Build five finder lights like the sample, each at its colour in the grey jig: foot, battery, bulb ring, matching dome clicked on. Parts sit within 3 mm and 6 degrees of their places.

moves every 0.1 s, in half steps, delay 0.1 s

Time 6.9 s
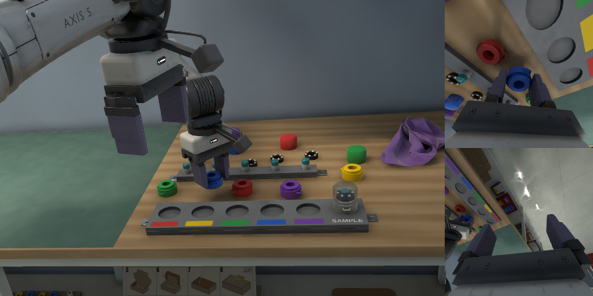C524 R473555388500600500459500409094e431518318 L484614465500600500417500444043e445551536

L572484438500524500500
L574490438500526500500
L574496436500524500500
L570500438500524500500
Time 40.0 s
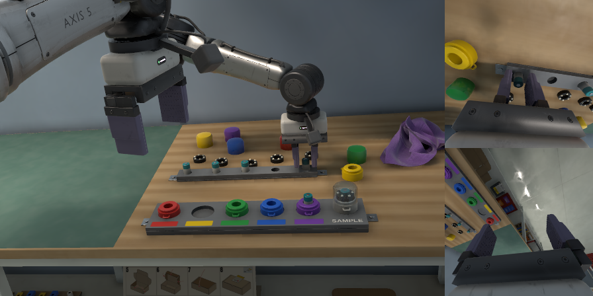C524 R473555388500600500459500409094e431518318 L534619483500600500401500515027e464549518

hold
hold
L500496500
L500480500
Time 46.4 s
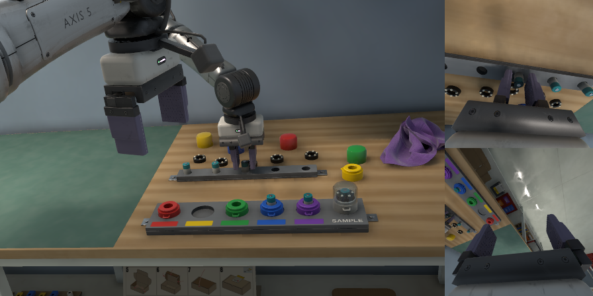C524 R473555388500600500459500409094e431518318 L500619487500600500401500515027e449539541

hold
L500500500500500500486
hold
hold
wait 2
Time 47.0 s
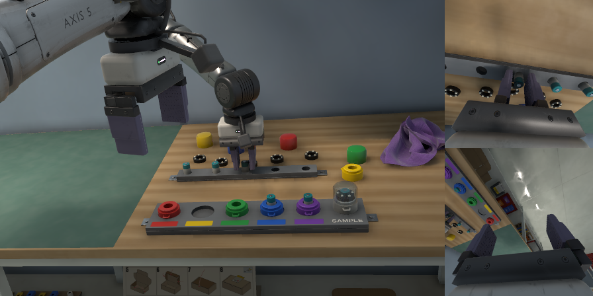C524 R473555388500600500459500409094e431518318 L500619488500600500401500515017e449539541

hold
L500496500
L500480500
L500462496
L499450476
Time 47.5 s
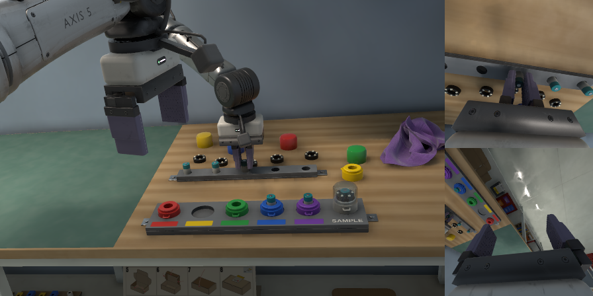C524 R473555388500600500459500409094e431518318 L500618487500600500401500515016e449538542

L495448450
L490458427
L489472415
L487486413
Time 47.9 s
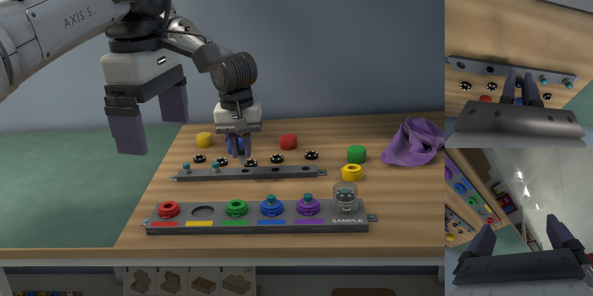C524 R473555388500600500459500409094e431518318 L499608478500600500401500515016e452537540

L487494411
L487498411
L487500411
L489502415
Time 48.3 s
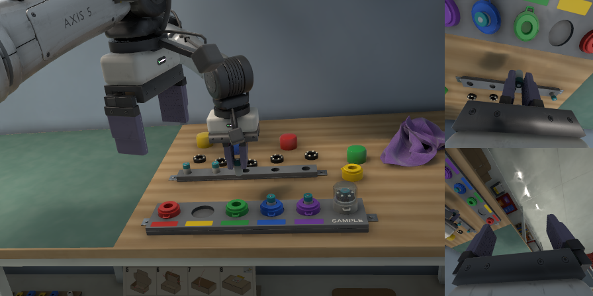C524 R473555388500600500459500409094e431518318 L496606458500600500401500515016e458549527

L490504425
L493510450
L495516476
L498518492
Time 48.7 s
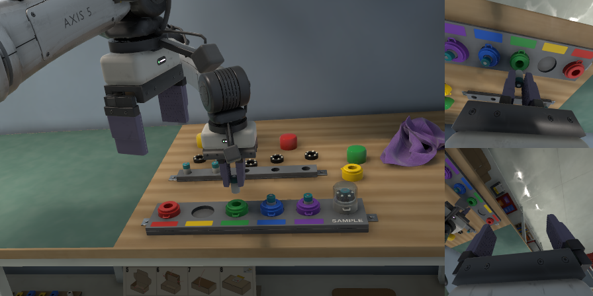C524 R473555387500600500459500409094e431518318 L494607444500600500401500515016e460555518

L500512500
L500506500
hold
hold
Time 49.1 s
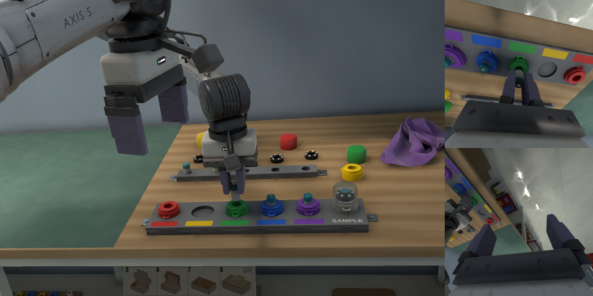C524 R473555388500600500459500409094e431518318 L494609444500600500401500515016e460556517

hold
L500506500
L500516502
L500524502
L500528500
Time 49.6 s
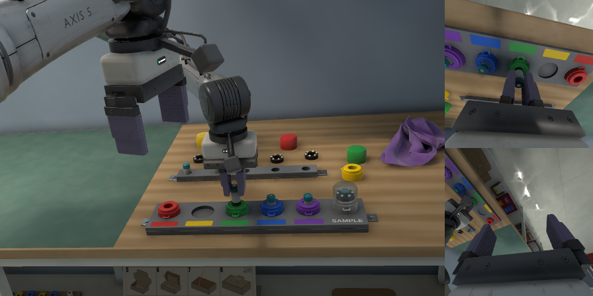C524 R473555388500600500459500409094e431518318 L494611444500600500401500515016e459557517

L500526500
L500518500
L500510500
hold
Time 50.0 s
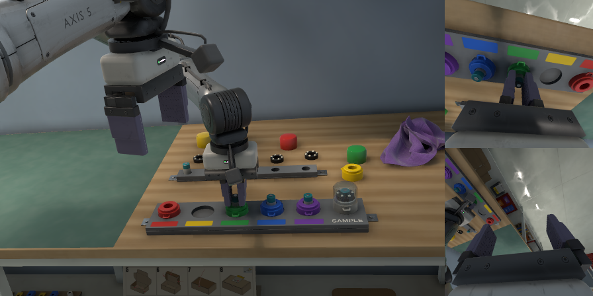C524 R473555388500600500459500409094e431518318 L494616444500600500401500515016e458558516

hold
L500500500500500500511
hold
hold
hold
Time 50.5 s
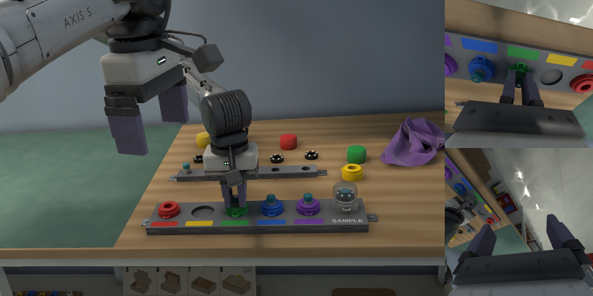C524 R473555388500600500459500409094e431518318 L494616444500600500401500515018e458558516

hold
hold
L500498502
L500482504
L497468512
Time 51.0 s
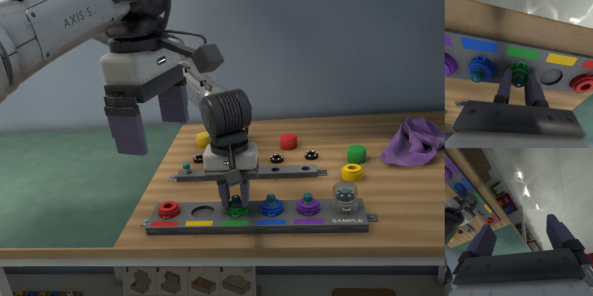C524 R473555388500600500459500409094e431518318 L494616444500600500401500515027e458558516

L492466544
L484476575
L479488595
L479496595
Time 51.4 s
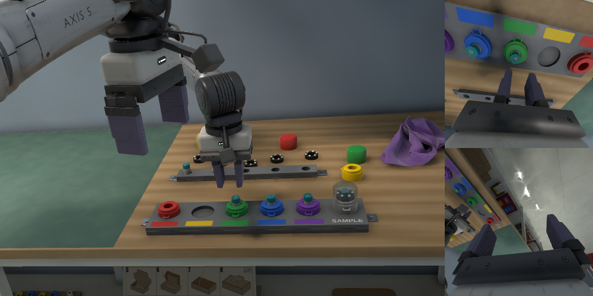C524 R473555388500600500459500409094e431518318 L491610458500600500401500515027e455550529

L479500593
L479500595
L479500595
L481502593
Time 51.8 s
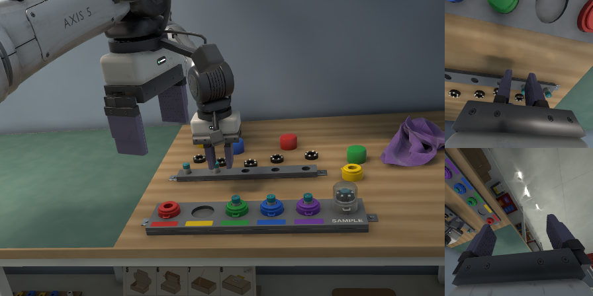C524 R473555388500600500459500409094e431518318 L487610475500600500401500515027e450539541

L484512577
L487520557
L492522530
L497520510
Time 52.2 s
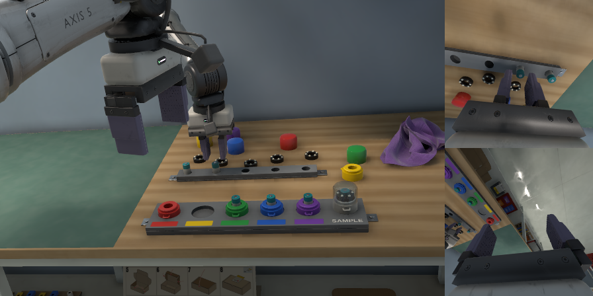C524 R473555388500600500459500409094e431518318 L484612490500600500401500515027e445527549

L500512500
hold
hold
L498512500
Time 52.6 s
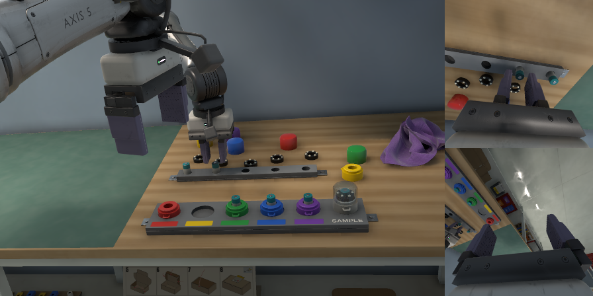C524 R473555388500600500459500409094e431518318 L484614490500600500401500515027e445528549

L496524498
L496526498
L498518500
hold
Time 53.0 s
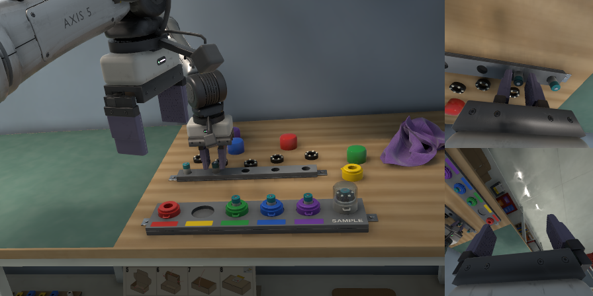C524 R473555388500600500459500409094e431518318 L483619490500600500401500515027e445530548

hold
hold
L500500498500500500486
hold
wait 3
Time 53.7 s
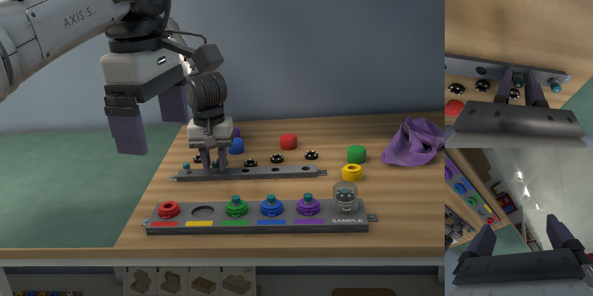C524 R473555388500600500459500409094e431518318 L483619490500600500401500515022e444531548

hold
L500498500
L500482500
L498462498
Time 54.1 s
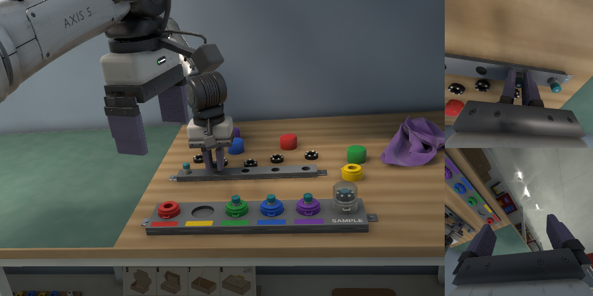C524 R473555388500600500459500409094e431518318 L483619490500600500401500515016e444531548

L487446477
L475444451
L462458430
L456474419
